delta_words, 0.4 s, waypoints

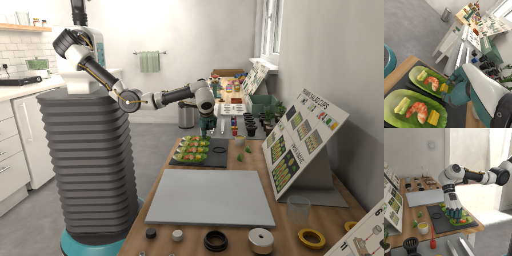R 50 401 1071, 0 100 0, 16 0 99, 11, tips 15 28 124, 15 63 125, 6 45 63, -10 42 56, -22 42 51. Base. Camera 434, -1 32 95, 100 2 0

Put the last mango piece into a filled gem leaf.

R up 7 open 10t499493502i499506501m500499501r500500500l500500500 B500500500
